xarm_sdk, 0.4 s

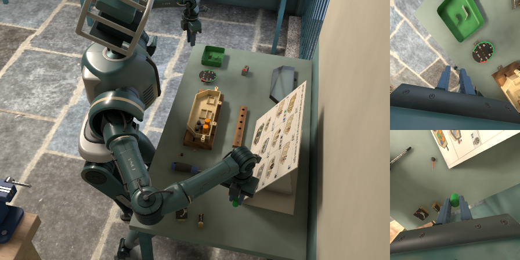R 436 -370 122, 0 0 -100, 90 -44 1, 20. L 269 450 150, 1 0 -100, 46 -89 1, 22. Base. Camera 283 -1110 1256, 1 68 -74, 100 2 3
right.set_servo_cartesian([436.5, -370.0, 121.8, 179.7, 0.1, 64.1])
right.set_gripper_position(155)
left.set_servo_cartesian([269.4, 449.6, 150.1, 179.7, -0.6, 27.3])
left.set_gripper_position(173)
base.move(0.0, 0.0, 0.0)

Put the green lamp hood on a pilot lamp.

right.set_servo_cartesian([408.2, -278.9, 126.7, 180.2, 0.0, 77.7])
right.set_gripper_position(121)
left.set_servo_cartesian([269.8, 449.7, 150.0, 179.7, -0.6, 27.3])
